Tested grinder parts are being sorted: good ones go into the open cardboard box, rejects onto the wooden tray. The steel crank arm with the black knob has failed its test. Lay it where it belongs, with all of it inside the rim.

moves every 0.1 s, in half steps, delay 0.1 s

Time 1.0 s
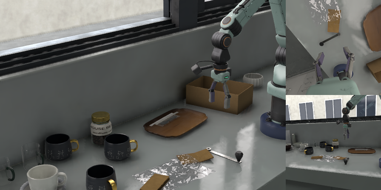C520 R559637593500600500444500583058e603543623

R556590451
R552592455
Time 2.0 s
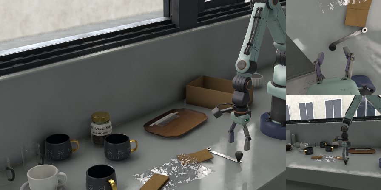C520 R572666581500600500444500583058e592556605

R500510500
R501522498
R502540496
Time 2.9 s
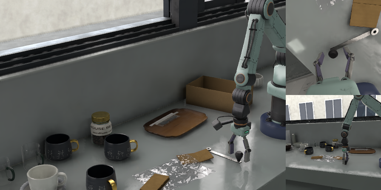C520 R573676580500600500444500583058e587563600

hold
hold
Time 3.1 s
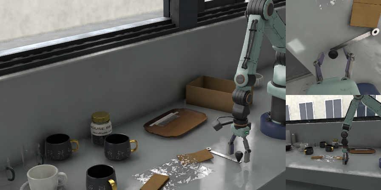C520 R573676580500600500444500583058e587563600

R500500500500500500464
hold
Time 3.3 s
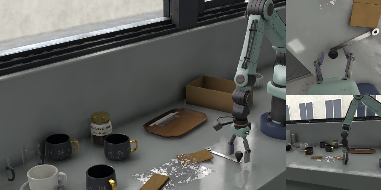C520 R573676580500600500444500583058e587563600

hold
hold
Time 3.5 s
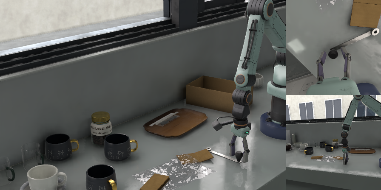C520 R573677580500600500444500583037e587563600

hold
R500500500
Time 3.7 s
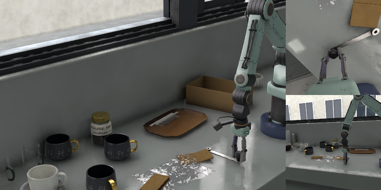C520 R573676580500600500444500583025e587563600

R500494500
R500482500500500500496
R494462506500502500500
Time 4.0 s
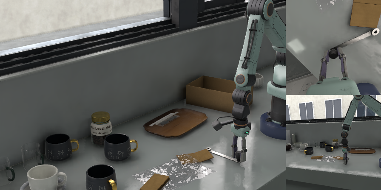C520 R573676580500600500444500583025e588562600

R487438516500508500500
R476432530500520500500
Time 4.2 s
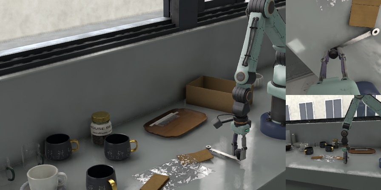C520 R572673581500600500445500583024e589561601

R464444544500532500500
R456466556501540498500
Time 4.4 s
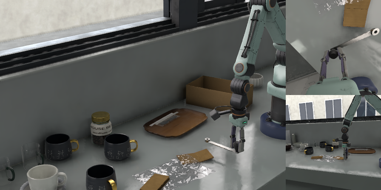C520 R570666584500600500451500587024e591554608

R453484561501544498500
R451494560500544500500
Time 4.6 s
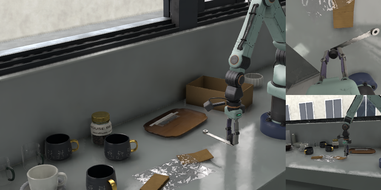C520 R567663588500600500460500591024e591554610

R452500558502546501500
R452500558502546501500
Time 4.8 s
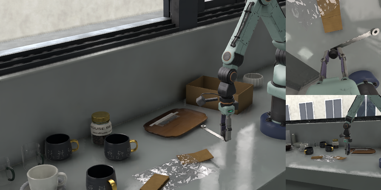C520 R562663593501600500473500596024e589553613

R454500559500546500500
R453500561499544502500
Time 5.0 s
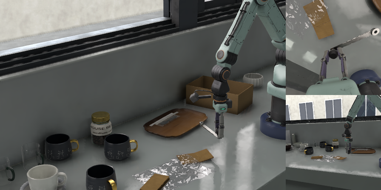C520 R557663600500600500491500600024e586554616

R453500561500544500500
R453500561502544501500
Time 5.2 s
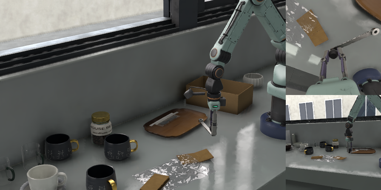C520 R554663604500600500502500600024e585554618

R454500559500546500500
R452500558500546500500
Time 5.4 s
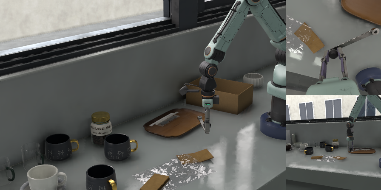C520 R549663610500600500516500599024e583555620

R451500560500546500500
R454500559500544500500
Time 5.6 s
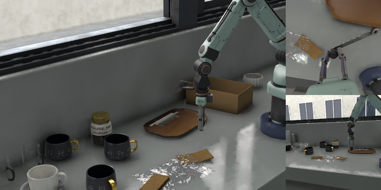C520 R545663615500600500530500595024e581555623

R454500559502544501500
R453500561502544501500
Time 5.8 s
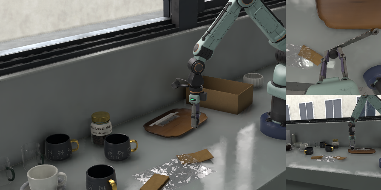C520 R541663621500600500543500590024e579557625

R451500560500546500500
R450502562500546500500
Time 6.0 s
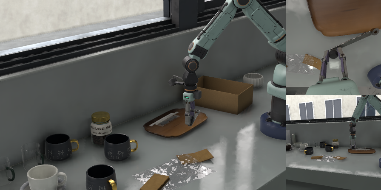C520 R536663626500600500555500583024e577558628

R449506563499544502500
R450520562500538500500
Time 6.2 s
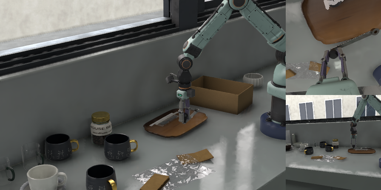C520 R532663632500600500567500574024e574560631

R455542557500528500500
R467554543502516501500
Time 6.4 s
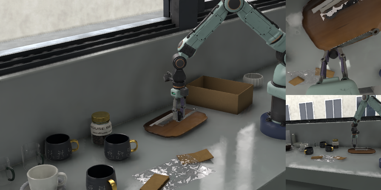C520 R527664637500600500576500565024e571562634

R482548524
R493532508
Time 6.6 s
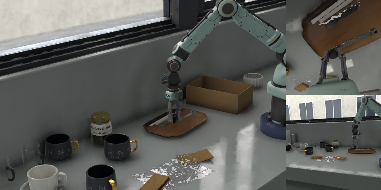C520 R524669642500600500580500560024e567567636

hold
R500506500
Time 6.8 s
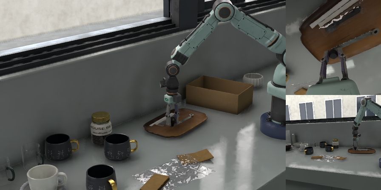C520 R523672643500600500581500559024e565570637

hold
hold
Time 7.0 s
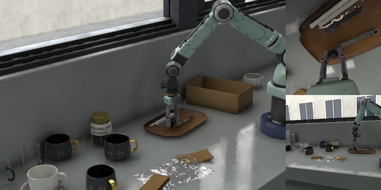C520 R523673643500600500581500559024e565570637

R500498500498500499500
hold
hold
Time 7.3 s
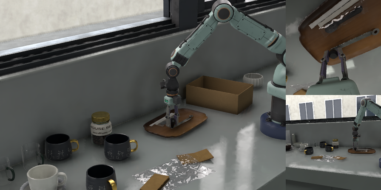C520 R523673643500600500580500559024e565570637

hold
R500502500
R500506500
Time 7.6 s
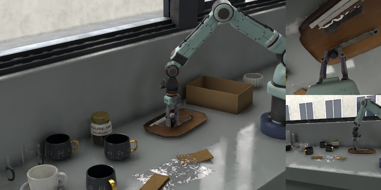C520 R523673643500600500581500559024e565570637

R500510500
R500510500
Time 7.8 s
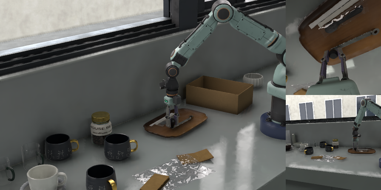C520 R523674643500600500580500559024e565571637

R500508500
R500508500
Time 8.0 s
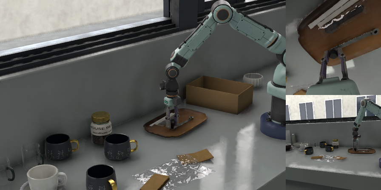C520 R523675643500600500581500559024e564571637

R500508500
R500508500
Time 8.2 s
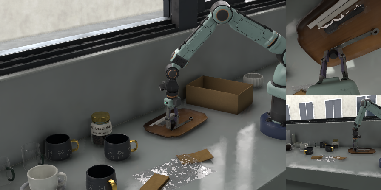C520 R523675643500600500581500559024e564572637

R500500500
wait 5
R500500500500500500534
hold
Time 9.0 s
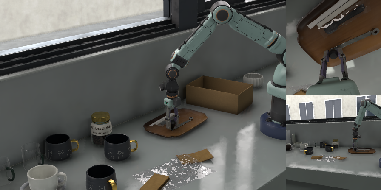C520 R523675643500600500581500559024e564572637

hold
hold
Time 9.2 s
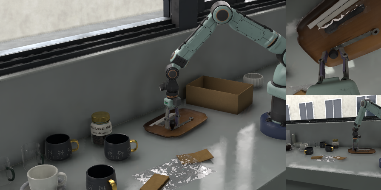C520 R523675643500600500581500559044e564572637

hold
hold
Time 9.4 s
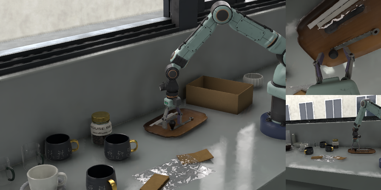C520 R523675643500600500580500559058e564572637

R500496500
R500486500
R500468500
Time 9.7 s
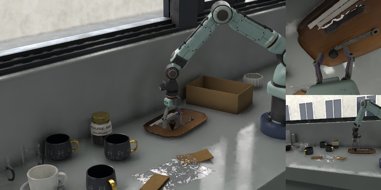C520 R523674643500600500581500559059e565571637

R500438500
R500414500
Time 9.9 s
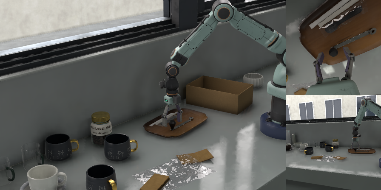C520 R523670643500600500581500559059e567568637

R500400500
R500406500
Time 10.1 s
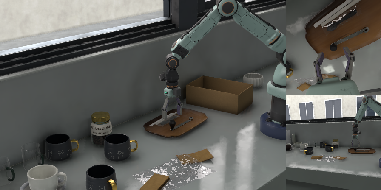C520 R523661643500600500580500559059e571563637

R500426500
R500452500502500501500
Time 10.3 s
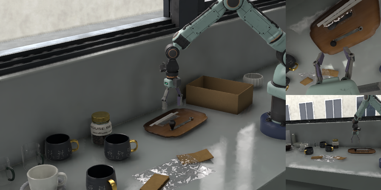C520 R523655643500600500580500559058e573561637

R500476500
hold
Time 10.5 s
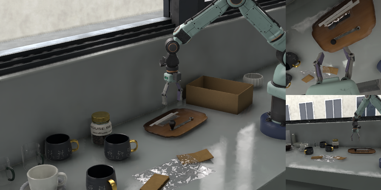C520 R523651643500600500580500559058e575558637

hold
hold
